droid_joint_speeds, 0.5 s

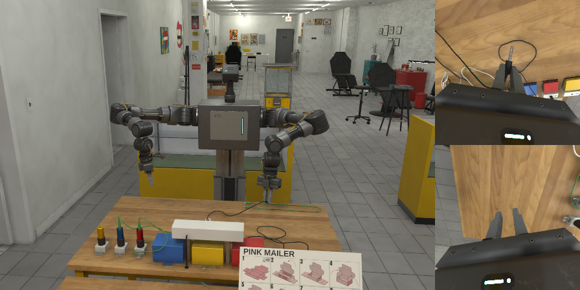R joints 108 63 -114 119 -75 10 35, 420 -387 202, -5 13 -99, 94 34 0, 23. L joints 103 32 -119 117 -61 -6 -35, 483 212 154, 11 -6 -99, 46 89 0, 12. Torso joints 841. Base. Camera 2124 99 943, -95 -8 -30, -8 100 0

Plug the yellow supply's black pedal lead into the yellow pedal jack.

[0.01, 0.00, 0.00, 0.00, 0.00, 0.01, 0.00, 0.79, -0.08, 0.47, 0.00, -0.30, 0.42, -0.27, -0.58, 1.00, -0.003, 0.000, 0.000, 0.000]
